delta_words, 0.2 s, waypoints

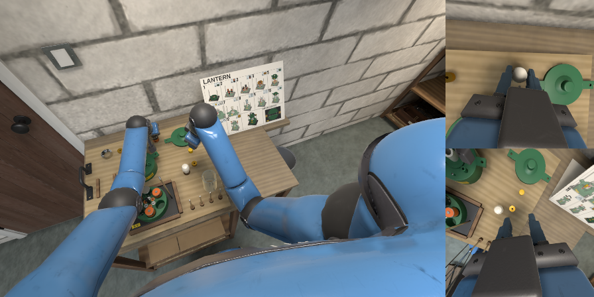R -103 608 443, -22 93 30, 51 -15 85, 38. L -335 738 585, -11 85 52, 98 0 22, 33. Base. Camera 815, 0 83 56, 100 0 0

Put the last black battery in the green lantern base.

R right 0 L tipaway 0 close 5 B500500500
